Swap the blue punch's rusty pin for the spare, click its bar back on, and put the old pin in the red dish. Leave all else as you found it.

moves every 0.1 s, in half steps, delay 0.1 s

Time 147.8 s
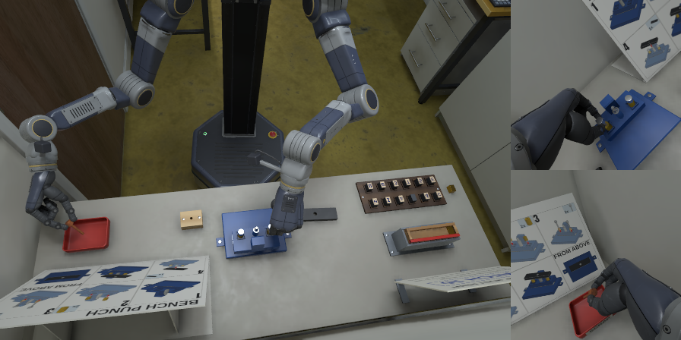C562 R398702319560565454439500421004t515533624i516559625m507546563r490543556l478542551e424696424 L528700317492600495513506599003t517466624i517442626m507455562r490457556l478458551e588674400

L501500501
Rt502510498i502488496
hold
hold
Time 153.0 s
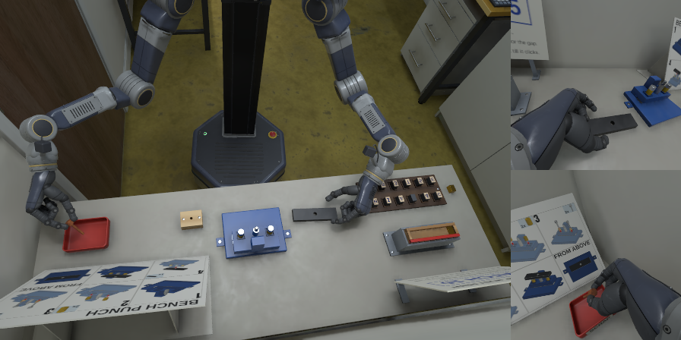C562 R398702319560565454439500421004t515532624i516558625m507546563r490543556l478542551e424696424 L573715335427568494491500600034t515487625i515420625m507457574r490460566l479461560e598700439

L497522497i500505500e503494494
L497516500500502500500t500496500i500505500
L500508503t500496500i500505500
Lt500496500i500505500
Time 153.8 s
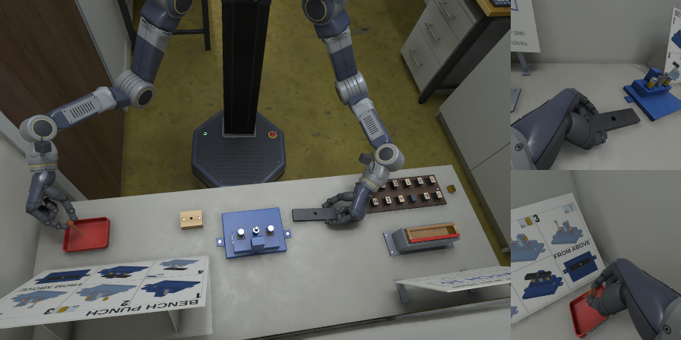C562 R398702319560565454439500421004t515532624i516558625m507546563r490543556l478542551e424696424 L572721334427568496495500600021t515479625i515430626m507457574r490460566l479461560e598699438

Lt503470490i505529489m500500497r500500497l501500497
Lt504460484i507538482
Lt503466487i505534485m500500497r500500497l501499497
L501494501t502474492i503527490m500500497r500500497l501499497
L500488500499500501500t502483495i502519494m500500497r500500497
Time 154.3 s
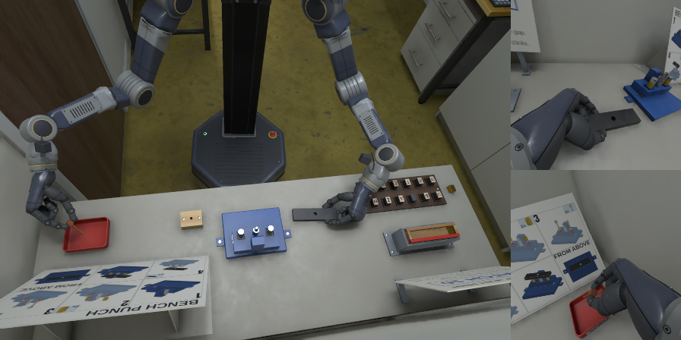C562 R398702319560565454439500421004t515532624i516558625m507546563r490543556l478542551e424696424 L572721334427568496495500600017t515476624i516432625m507456571r490460563l479461557e598699438

L499470501499498504500t502484496i502518495m500500497r500500497l500500498
L497450503499496504500m500500497r500499497l500500498
L494426503499494507500
L490408502499492510500t502481495i503519494m500500497r500499498l500499498
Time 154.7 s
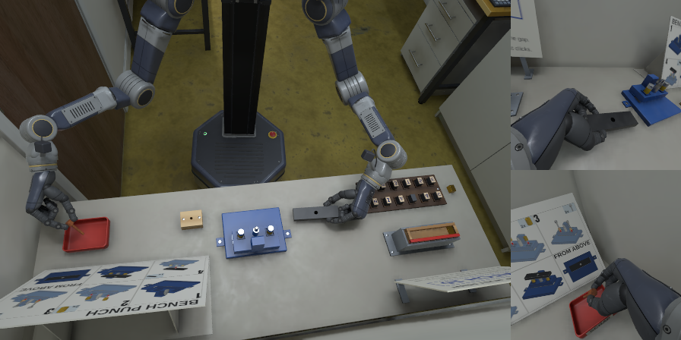C562 R398702319560565454439500421004t515532624i516558625m507546563r490543556l478542551e424696424 L572715334426567495493500600018t515477624i515432625m507456567r490460559l479460553e598699438

L476408497499492510500t503476493i504523492r500499498
L456418489499492510500t503472491i504527490m500499498e510486477
L433442479t504469489i504530488r499499499l500499499e504486469
L415468471500498503500t504465487i504534485r499499499e493486461
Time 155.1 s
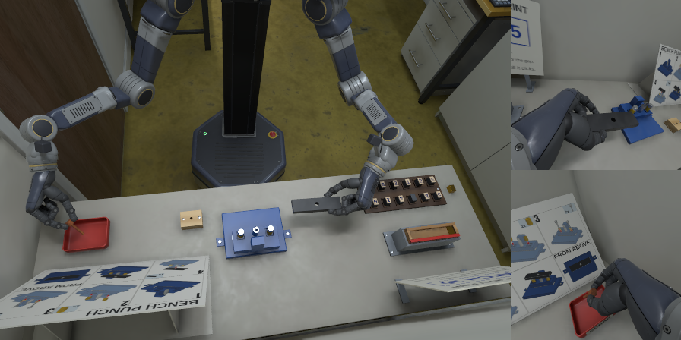C562 R398702319560565454439500421004t515532624i516558625m507546563r490543556l478542551e424696424 L566695332422561490487500599018t515477624i516432625m507456564r490459557l479459552e600697435

L405486467t505462485i507537483
L405496467r500499499
L410498468
L417498469
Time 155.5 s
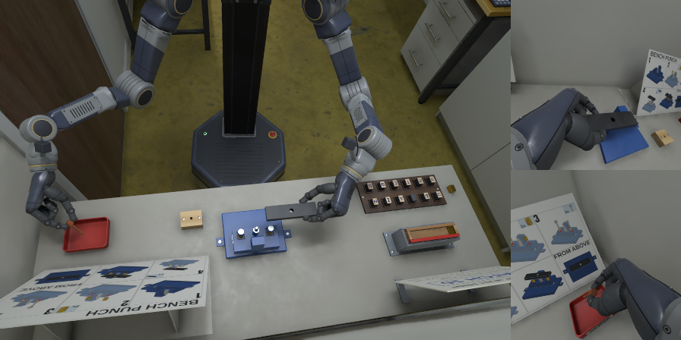C562 R398702319560565454439500421004t515532624i516558625m507546563r490543556l478542551e424696424 L546691325421561489486500599018t515476624i515432625m507455563r490458556l478458551e597694426

L431504475
L448510482e485490475
L464514489
L479514494
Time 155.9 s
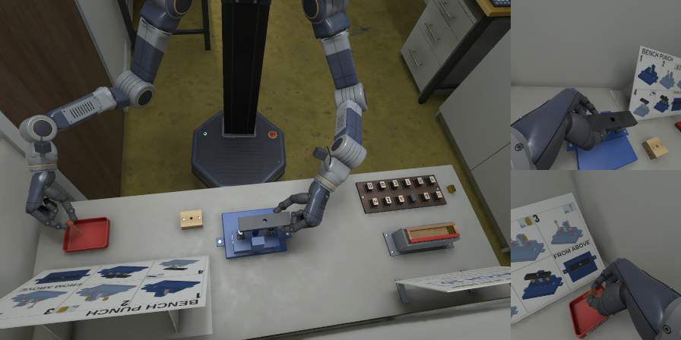C562 R398702319560565454439500421004t515532624i516558625m507546563r490543556l478542551e424696424 L530693319421561490487500599018t515476624i515432625m507455563r490457556l478458551e593692419

L489510498
hold
hold
hold
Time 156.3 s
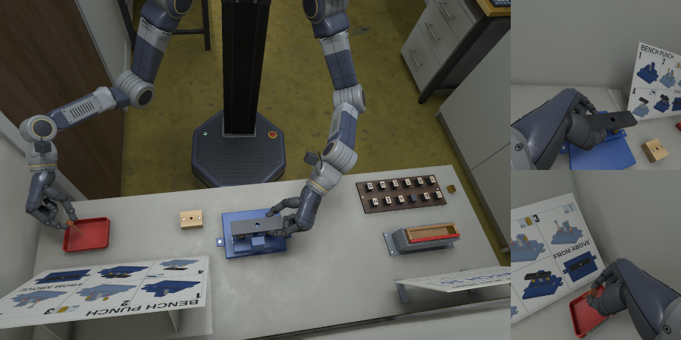C562 R398702319560565454439500421004t515532624i516558625m507546563r490543556l478542551e424696424 L527695317421560489486500599018t515476624i515432625m507455563r490457556l478458551e591692418

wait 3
L500500503499500501500
L501502501
L501504501497500503500
L501506501496500504500
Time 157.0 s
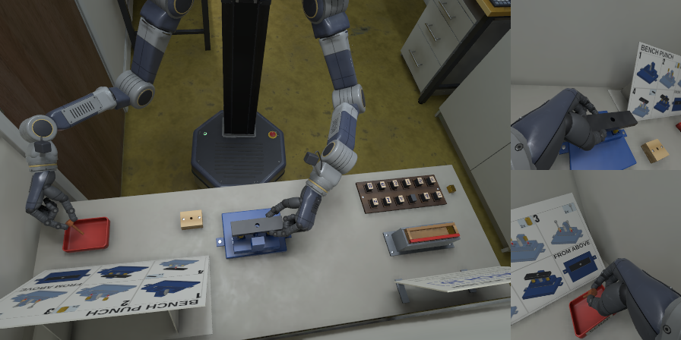C562 R398702319560565454439500421004t515532624i516558625m507546563r490543556l478542551e424696424 L527695317421560489486501599018t515476624i515432625m507455563r490457556l478458551e591692418

L503506503
L503506503
L501508501
L500510503
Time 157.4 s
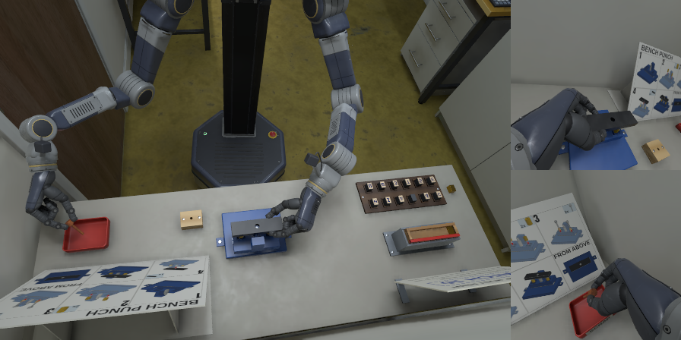C562 R398702319560565454439500421004t515532624i516558625m507546563r490543556l478542551e424696424 L527697317420558488486502599018t515476624i515432625m507455563r490457556l478458551e590694420

L500510503
L500508503
L500508503
L501508501
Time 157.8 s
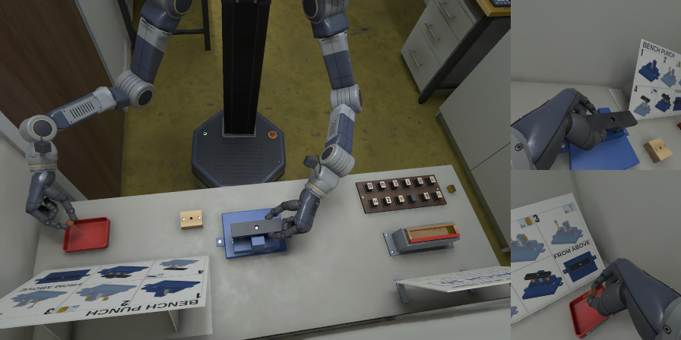C562 R398702319560565454439500421004t515532624i516558625m507546563r490543556l478542551e424696424 L527700317420558488486502599018t515476624i515432625m507455563r490457556l478458551e590694420

L501506501
hold
hold
hold
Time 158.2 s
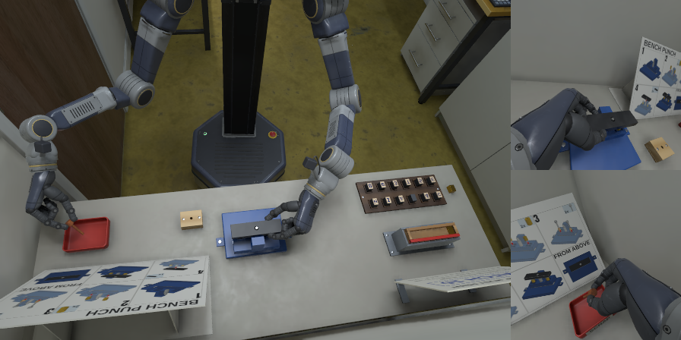C562 R398702319560565454439500421004t515532624i516558625m507546563r490543556l478542551e424696424 L527701317420558488486502599018t516476624i515432625m507455563r490457556l478458551e589695421

L502500504t501480495i503520494
Lt499500500i500501500
L501500501t500501500i500499500
L501498501t500502500i500498500
L501486501t500503500i500497500
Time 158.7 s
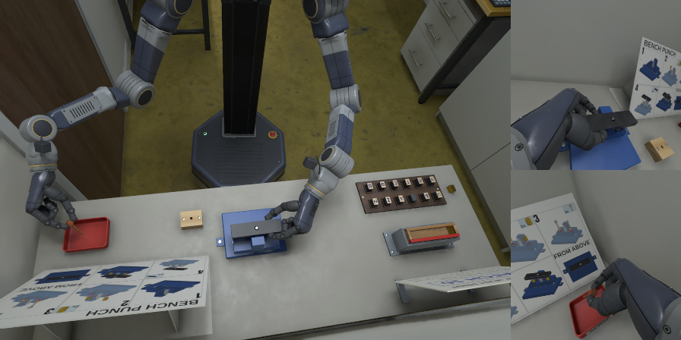C562 R398702319560565454439500421004t515532624i516558625m507546563r490543556l478542551e424696424 L527701317420558488486502599021t515479624i514431625m507455563r490457556l478458551e589695421

L501474501t500507500i500492500m500501503r500501502l500501501
L500470503t500505500m500500506r500502506l501503503
L500474503i501496500m500501507r500502506l501502505
Lt499500500m499500506r500502504
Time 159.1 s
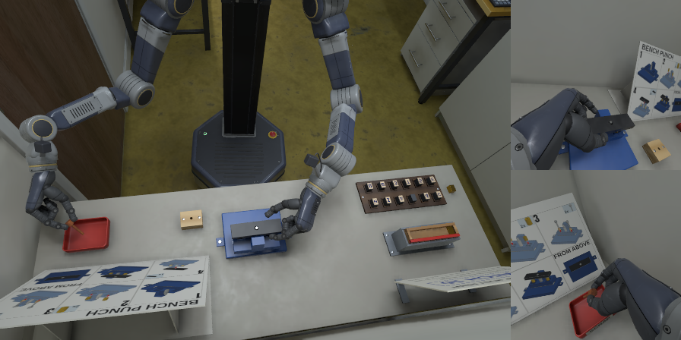C562 R398702319560565454439500421004t515532624i516558625m507546563r490543556l478542551e424696424 L527697317420558488486502599030t515484624i514423625m507456566r490459558l478460552e590694420

Lm499500505r500500504l500500502
Lt500499500l500500502
Lm500500502r500500502
L500498503t500496500i499504500r500500502l500500503
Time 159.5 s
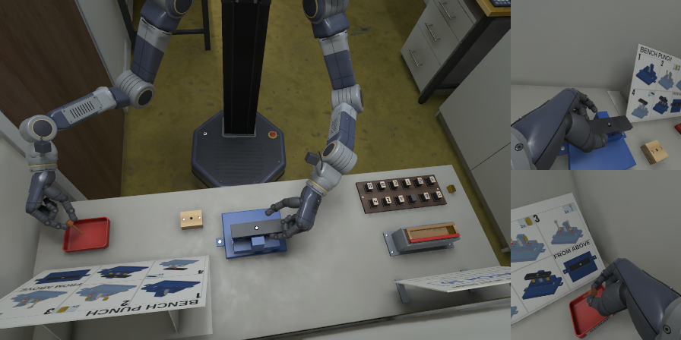C562 R398702319560565454439500421004t515532624i516558625m507546563r490543556l478542551e424696424 L527695317420558488486502599030t515484624i515422625m506456573r490460564l478461556e590693419

L497498503501494499500t500488500i500512500
L493498505503486497500t500488500i500512500
L487496505503476497500t500489500i500511500
L483496504503470494500t501487496i502514496m500500499r500500499l501500500e483510501
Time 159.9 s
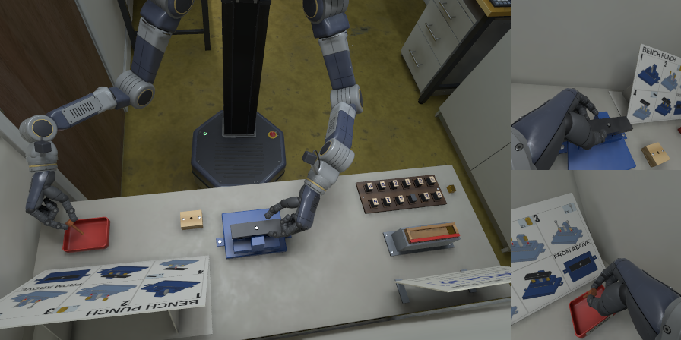C562 R398702319560565454439500421004t515532624i516558625m507546563r490543556l478542551e424696424 L526695317421559484481501598015t515475624i515432626m506456574r490460566l478461559e589694420

L482496505503468494500t500499500i500503500m500500501r500500501e479508497
L482496505503466494500t501491497i502511497m500500499r500500499
L483496504504466493500t503472487i505528486m500500497r500500497l500500498
L483496504503466494500t500498500i500503500m500500501r499500500l500500501
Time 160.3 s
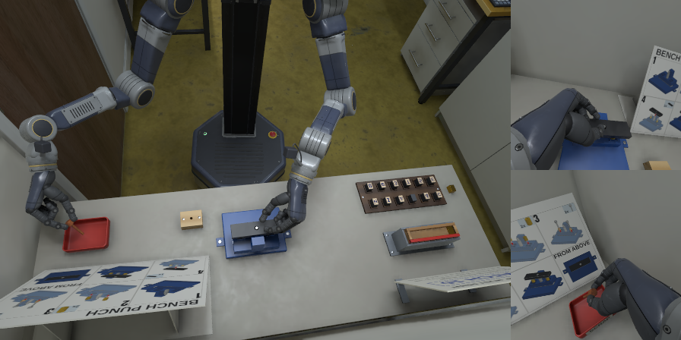C562 R398702319560565454439500421004t515532624i516558625m507546563r490543556l478542551e424696424 L522695317429563468459500591002t515466623i516442624m506457574r490460566l479461559e584697420

L485496502504468496500t499509504i498488504m500500502r500500501l500500501
L486498503504470496500m500500502r500500502
L489502503501478496500
L493506502500486497500t500502500
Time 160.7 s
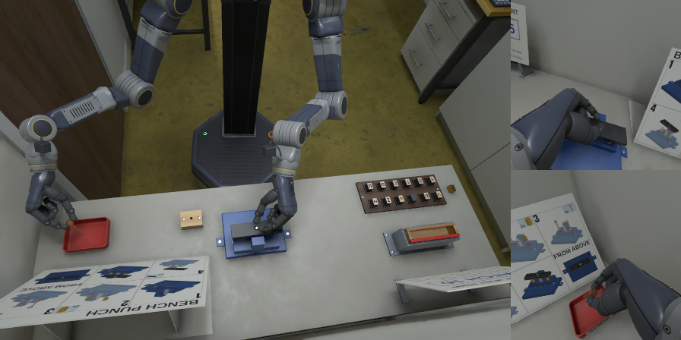C562 R398702319560565454439500421004t515532624i516558625m507546563r490543556l478542551e424696424 L519695317441567454438499578003t515467624i516440625m506456574r490460566l479461559e576697416

L499514501501492499500
L501520501
L501520501
L503520503
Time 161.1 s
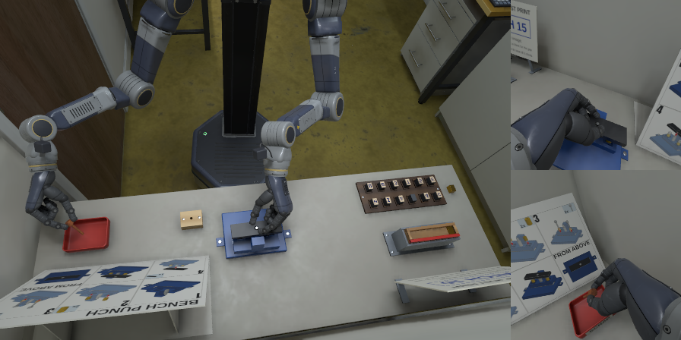C562 R398702319560565454439500421004t515532624i516558625m507546563r490543556l478542551e424696424 L518698317446568451433500574006t516468624i516438626m506456574r490460566l479461560e574697416

L501528501i499499500
L501534501
L501542501t496500500
L500548500i498499500
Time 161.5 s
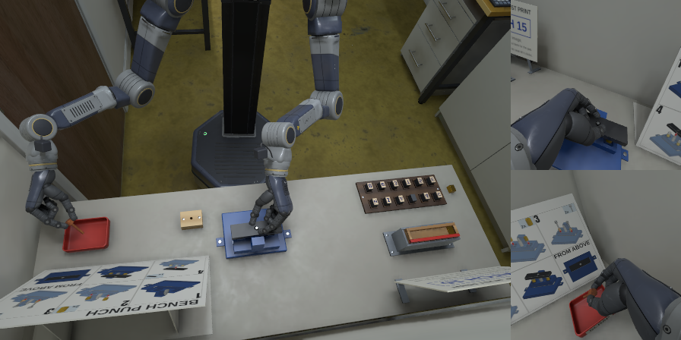C562 R398701319560565454439500421004t515532624i516558625m507546563r490543556l478542551e424696424 L518698317445566449433501574006t518468624i517438625m506456574r490460566l479461560e574698418

Lt495500500
L499546501t494500500i497499500
Lt495499500i498500500
Lt497491498i500508498m500500498r500500498l500500499
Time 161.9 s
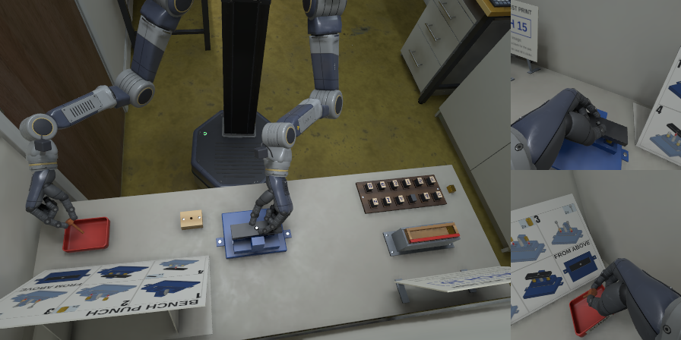C562 R398701319560565454439500421004t515532624i516558625m507546563r490543556l478542551e424696424 L518698317445565448433502574006t518468624i517438625m506456574r490460566l479461560e574699418

L500542500t498488496i501512496l500500498e503500500
L499524501t497496498i499504498m500500498e504494493
L497502503508502500500t497515501i498488500m500500501r500500501l500500501
L502486504506510500500t498527503i498478501r500500502
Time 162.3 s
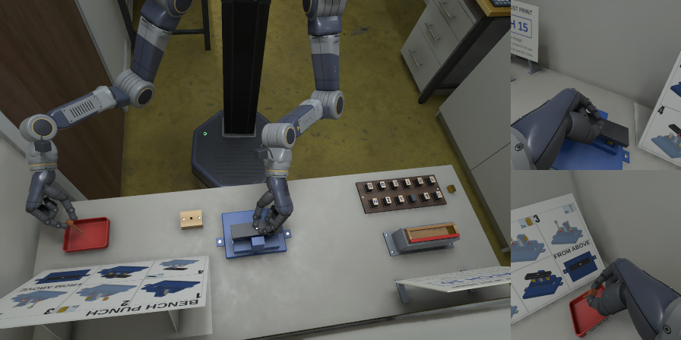C562 R398702319560565454439500421004t515532624i516558625m507546563r490543556l478542551e424696424 L519699316446566448432502573000t517460622i518441624m506456573r490460564l478461557e575698417

L510474504503520500500t498529503i498476502l501500502
L517476502500528500500t499519500
L520490502500532500500t500506500i500496500
L520498502500534500500
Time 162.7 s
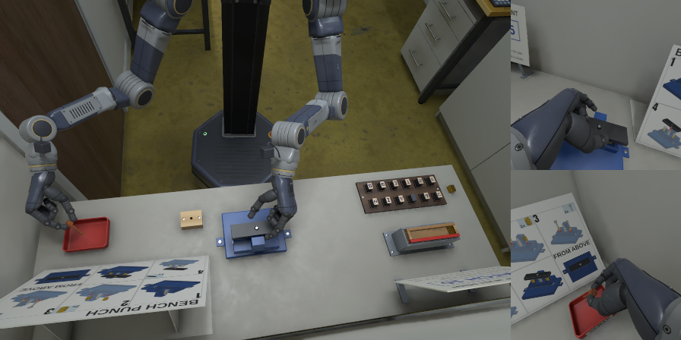C562 R398702319560565454439500421004t515532624i516558625m507546563r490543556l478542551e424696424 L520695317440568458442500582037t515489625i515417626m506456574r490460566l479461560e578696417

L520500499500536500500t500498500i500501500
L520500499501534501500
L521500501501534501500e537478493
L518500501500530500500e532478492
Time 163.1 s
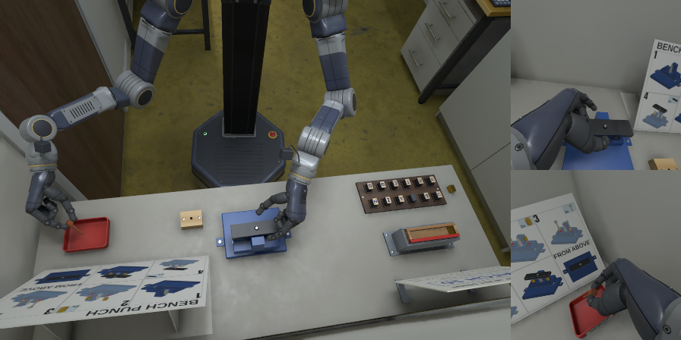C562 R398702319560565454439500421004t515532624i516558625m507546563r490543556l478542551e424696424 L523695317431568475465500594037t515489624i515417626m506456574r490460566l479461560e585694417

L516498501499526501500
L511500502500520500500
L507498501500512500500
L504500501500506500500
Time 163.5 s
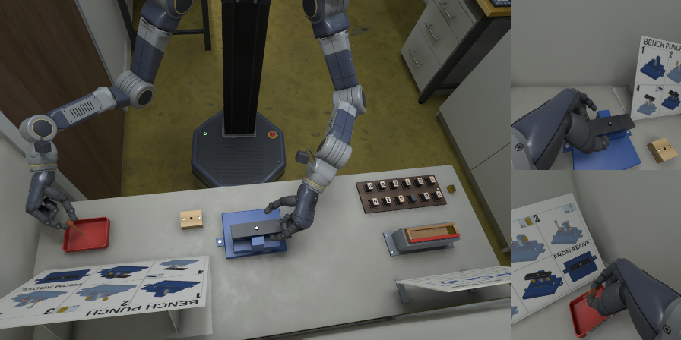C562 R398702319560565454439500421004t515532624i516558625m507546563r490543556l478542551e424696424 L526695317428568489484500599037t515489624i515418626m506456574r490460566l479461560e591690416

Rt502511497
hold
L500498503
L500500503t500496500i500504500
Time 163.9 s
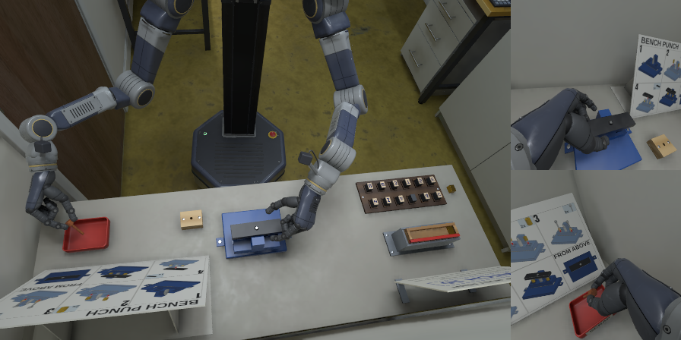C562 R398702319560565454439500421004t516532624i516558625m507546563r490543556l478542551e424696424 L527695317427568491487500599037t515489624i515418626m506456574r490460566l479461560e591690415

L500512503
L500524503t500496500i500505500
L500528503t500496500i500505500
L500522503i500506500
